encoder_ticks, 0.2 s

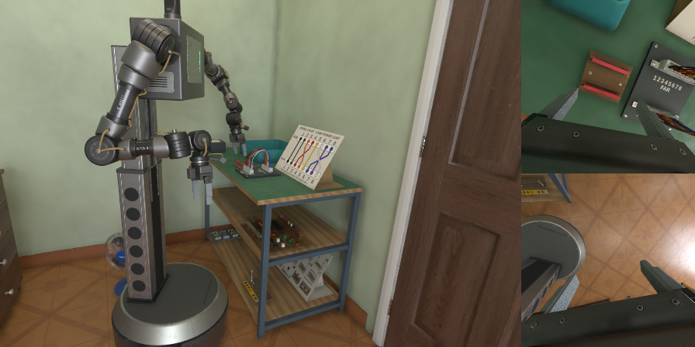R joints -29 9 -3 133 -35 -100 6, 224 -274 865, 11 -19 -98, 56 -80 22, 110. L joints 25 82 -81 117 -28 -35 -40, 274 489 867, 21 4 -98, 57 -82 9, 103. Torso joints 894. Base. Camera 459 -1265 1265, -3 96 -28, 100 5 5
1715,2149,2015,3557,1651,915,2121,110,2333,2981,1131,3385,1732,1650,1590,103,894,0,0,2048

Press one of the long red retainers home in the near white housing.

1716,2149,2014,3557,1651,914,2122,110,2323,2950,1122,3365,1721,1606,1504,103,894,0,0,2048
